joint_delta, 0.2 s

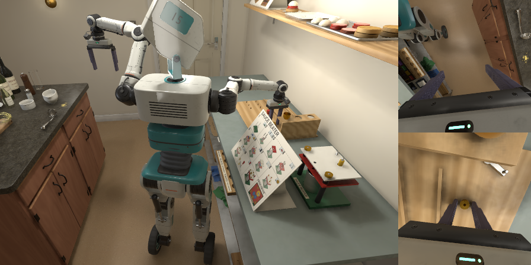R joints 83 1 95 72 95 83 87, 463 -544 23, 0 0 -100, -34 94 0, 44. L joints 138 -9 93 85 43 98 101, 329 502 383, 0 0 -100, 0 100 0, 128. Torso joints 393. Base. Camera -906 -289 835, 81 15 -56, 18 -98 -1

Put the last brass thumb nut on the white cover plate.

R500500500500500500500460 B500500500
